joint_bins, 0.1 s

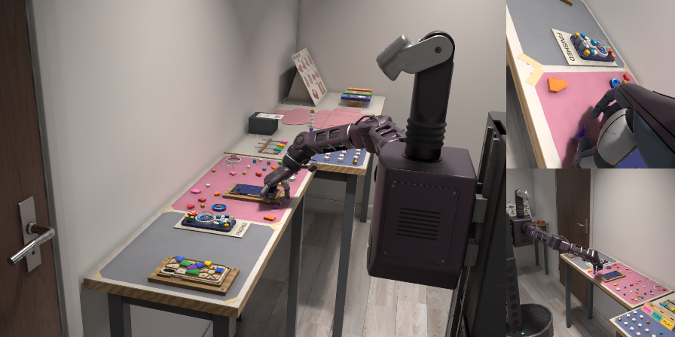R joints 76 81 -100 58 140 -53 -76, 428 -530 842, 0 0 -100, 85 53 0, 17, tips 14 18 90, 14 60 92, 6 36 62, -8 34 55, -18 33 50. Torso joints 623. Base. Camera 102 948 1500, 25 -91 -34, -96 -27 3

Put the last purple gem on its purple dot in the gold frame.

126 127 128 127 130 129 126 60 128 128 128 128 128 128 128 128 128 128 128 128 128 128 128 128 128 128 128
